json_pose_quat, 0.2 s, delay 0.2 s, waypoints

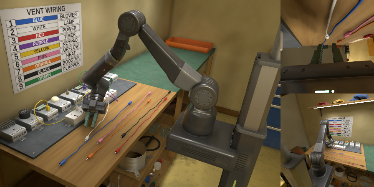R 525 206 53, -24 78 -57, -96 -29 0, 23. Base. Camera -54 988 695, 35 -83 -43, -90 -42 7
{"arm": {"position": [0.525, 0.206, 0.053], "rotation": [0.275, -0.712, 0.529, 0.372], "gripper": 0.023}, "base": [0.000, 0.000, 0.000]}

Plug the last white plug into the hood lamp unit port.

{"arm": {"position": [0.514, 0.238, 0.027], "rotation": [0.273, -0.714, 0.526, 0.373]}, "base": [0.000, 0.000, 0.001]}
